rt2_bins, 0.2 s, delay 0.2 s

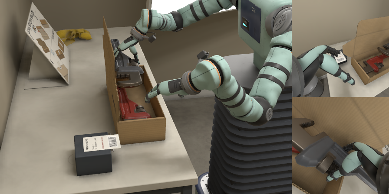R 562 -106 143, 0 -1 -100, 100 0 0, 81, tips 13 -10 103, 18 92 103, 3 92 104. L 508 375 248, 0 -64 -77, -100 0 0, 81, tips 13 10 103, 18 -89 104, 3 -90 105. Base. Camera 737 1371 818, -15 -86 -49, -98 17 0

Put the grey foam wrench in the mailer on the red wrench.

0 127 165 126 128 128 128 21 128 128 128 128 128 128 128 128 128 128 128 128 128 128 128 0 128 128 128 128 128 128 128 128 128 128 128 128
